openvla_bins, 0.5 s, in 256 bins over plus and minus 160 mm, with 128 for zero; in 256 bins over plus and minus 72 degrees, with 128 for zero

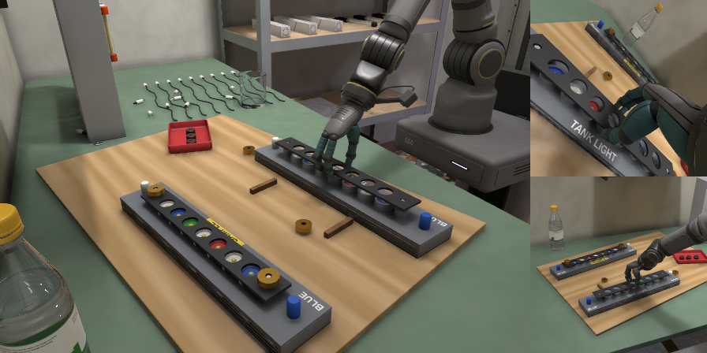R 135 -20 753, 3 89 46, -82 29 -50, 38, tips 13 14 104, 18 64 105, 3 65 105. Base. Camera 411, -3 -88 -47

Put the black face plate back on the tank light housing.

128 137 133 127 128 128 73 128 128 128 128 128 128 128 128 128 128 128 128
